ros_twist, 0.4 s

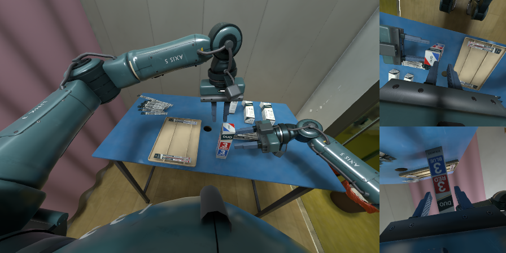R 438 -119 111, 1 94 -35, -100 1 0, 56. L 435 -41 208, -1 -12 -99, 0 99 -12, 22. Base. Camera 110 10 473, 71 10 -70, 14 -99 0

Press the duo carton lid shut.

right_twist: {linear: {x: -0.001, y: -0.112, z: 0.081}, angular: {x: 0.00, y: 0.00, z: 0.00}}
right_gripper: {position: 0.056}
left_twist: {linear: {x: -0.031, y: 0.135, z: 0.055}, angular: {x: -0.41, y: 0.00, z: 0.00}}
left_gripper: {position: 0.022}
cmd_vel: {linear: {x: 0.000, y: 0.000}, angular: {z: 0.000}}
